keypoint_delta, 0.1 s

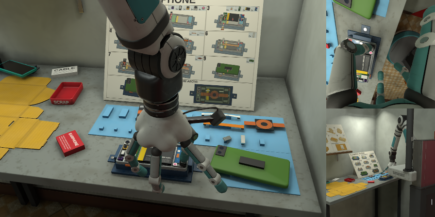R -11 439 425, 2 100 2, -78 3 -63, 76, tips 0 -46 145, 113 -37 129, 27 37 146, -27 37 147, -113 -37 129. Base. Camera 485, -2 57 82, 100 4 0

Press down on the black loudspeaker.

R499516498491503493498497498t500500501i500500500m500500500r501499500l500500500 B500500500
